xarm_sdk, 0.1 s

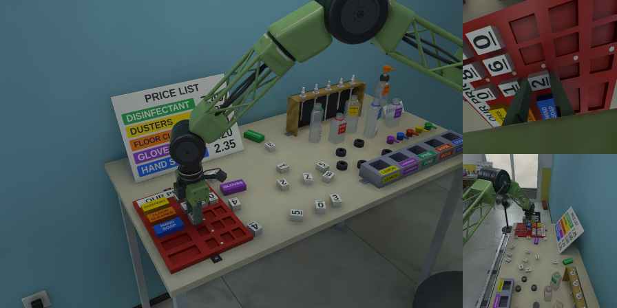R 1005 202 838, 0 0 -100, -60 80 0, 32. Base. Camera 787 985 1540, 12 -84 -52, -99 -13 -2
arm.set_servo_cartesian([1004.8, 201.7, 837.8, -180.0, -0.1, -143.3])
arm.set_gripper_position(265)
base.move(0.0, 0.0, 0.0)

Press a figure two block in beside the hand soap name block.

arm.set_servo_cartesian([1004.8, 201.7, 839.8, -179.9, -0.1, -143.3])
arm.set_gripper_position(0)
